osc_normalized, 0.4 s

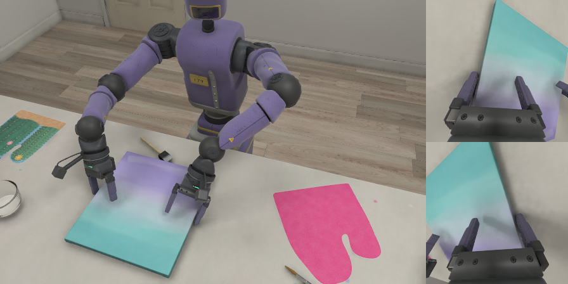R 571 -98 27, 38 24 -89, -17 -93 -32, 68. L 551 126 30, 62 -19 -76, 15 -93 35, 68. Camera 947 383 752, -64 -28 -71, -38 92 -2

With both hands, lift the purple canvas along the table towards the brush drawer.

[0.001, 0.002, 0.115, 0.000, 0.000, 0.000, -1.00, 0.004, 0.001, 0.111, 0.000, 0.000, 0.000, -1.00]
